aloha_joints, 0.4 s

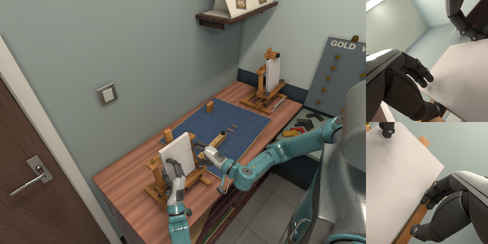R joints 44 12 -67 106 -53 -90 74, 561 -67 997, 80 -22 -56, 54 -18 83, 40, tips 15 19 125, 24 74 126, 7 74 126. L joints 81 33 -115 78 -99 -71 143, 616 79 1043, 87 -49 9, 31 39 -86, 40, tips 15 -19 124, 24 -74 125, 6 -75 125. Torso joints 297. Base. Camera 276 486 1696, 41 -65 -64, -87 -49 -6
[1.417, 0.578, -2.000, 1.358, -1.731, -1.247, 2.498, 0.42, 0.015, -0.019, 0.124, 0.024, -0.074, 0.125, 0.006, -0.075, 0.125, 0.766, 0.211, -1.162, 1.852, -0.928, -1.570, 1.297, 0.42, 0.015, 0.019, 0.125, 0.024, 0.074, 0.126, 0.007, 0.074, 0.126, 0.297, 0.000, 0.000, 0.000]

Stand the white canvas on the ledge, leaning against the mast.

[1.400, 0.569, -2.000, 1.343, -1.739, -1.260, 2.500, 0.39, 0.018, -0.022, 0.124, 0.024, -0.074, 0.125, 0.006, -0.074, 0.125, 0.755, 0.211, -1.170, 1.842, -0.940, -1.563, 1.310, 0.42, 0.015, 0.020, 0.125, 0.025, 0.075, 0.126, 0.007, 0.074, 0.126, 0.297, 0.000, 0.000, 0.000]
